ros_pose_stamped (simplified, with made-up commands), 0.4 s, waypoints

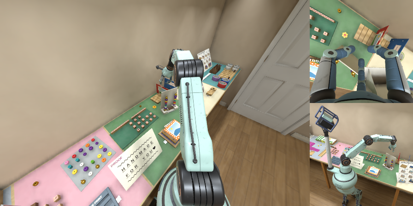R 518 -473 276, 38 -1 -92, 1 -100 1, 36, tips 0 -26 146, 22 13 146, -23 13 146. Base. Camera 27 150 741, 51 -54 -67, -73 -69 0
pose: {position: {x: 0.5185, y: -0.4732, z: 0.2764}, orientation: {x: 0.981, y: 0.004, z: 0.194, w: 0.004}}
gripper: {position: 0.0362}
thumb: {thumb_x: 0.0000, thumb_y: -0.0261, thumb_z: 0.1464}
index: {index_x: 0.0221, index_y: 0.0129, index_z: 0.1462}
middle: {middle_x: -0.0230, middle_y: 0.0133, middle_z: 0.1464}
base: {forward: 0.0000, left: 0.0000, turn_left: 0.000}

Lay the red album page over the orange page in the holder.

pose: {position: {x: 0.5191, y: -0.4738, z: 0.2757}, orientation: {x: 0.981, y: 0.004, z: 0.193, w: 0.003}}
gripper: {position: 0.0365}
thumb: {thumb_x: 0.0000, thumb_y: -0.0265, thumb_z: 0.1462}
index: {index_x: 0.0219, index_y: 0.0133, index_z: 0.1463}
middle: {middle_x: -0.0231, middle_y: 0.0134, middle_z: 0.1463}
base: {forward: 0.0005, left: -0.0619, turn_left: 0.003}
